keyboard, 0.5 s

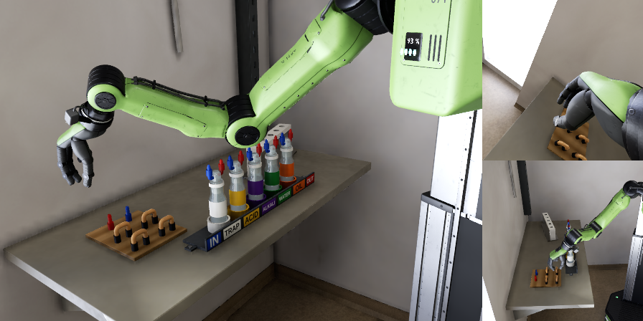R -352 320 838, 0 100 0, -84 0 54, 26, tips 15 26 125, 24 68 126, 6 67 126, -10 40 66. Base. Camera 1344, -1 33 94, 100 4 0

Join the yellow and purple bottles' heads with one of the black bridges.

> s1 B 0 0 -5.4
